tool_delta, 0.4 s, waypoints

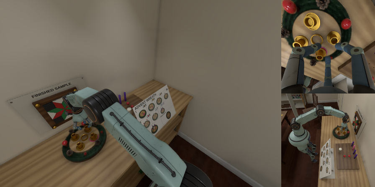R -407 653 482, -2 100 0, 59 1 81, 44, tips 0 -30 147, 26 15 146, -26 15 147. Base. Camera 782, 0 60 80, 100 0 0

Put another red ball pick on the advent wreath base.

R483562499499498503499t500500500i500500500m499500500 B500498500
